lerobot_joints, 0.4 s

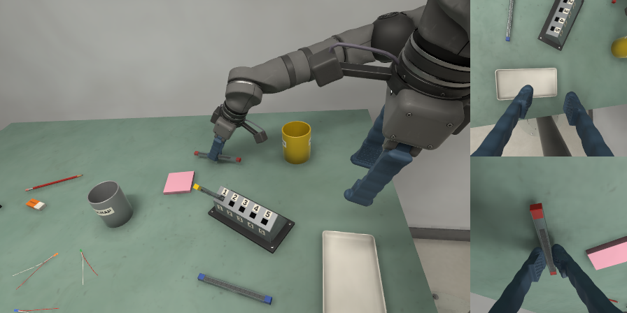R joints 78 4 -83 37 -141 71 23, 819 -94 32, 50 -3 -87, 7 100 0, 10. L joints 88 50 -64 125 -128 121 29, 452 168 253, 22 -17 -96, -9 -98 15, 46. Camera 491 464 533, 33 -70 -63, -94 -31 -15
{"right_j1.pos": 77.8, "right_j2.pos": 4.4, "right_j3.pos": -83.5, "right_j4.pos": 36.9, "right_j5.pos": -141.1, "right_j6.pos": 70.7, "right_j7.pos": 23.3, "right_grip.pos": 8, "left_j1.pos": 87.6, "left_j2.pos": 50.2, "left_j3.pos": -64.0, "left_j4.pos": 124.9, "left_j5.pos": -128.4, "left_j6.pos": 120.8, "left_j7.pos": 28.6, "left_grip.pos": 37}

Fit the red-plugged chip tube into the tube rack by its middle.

{"right_j1.pos": 81.2, "right_j2.pos": 7.7, "right_j3.pos": -79.6, "right_j4.pos": 50.5, "right_j5.pos": -141.3, "right_j6.pos": 82.3, "right_j7.pos": 45.3, "right_grip.pos": 0, "left_j1.pos": 87.6, "left_j2.pos": 50.2, "left_j3.pos": -64.0, "left_j4.pos": 124.9, "left_j5.pos": -128.5, "left_j6.pos": 120.9, "left_j7.pos": 28.6, "left_grip.pos": 37}
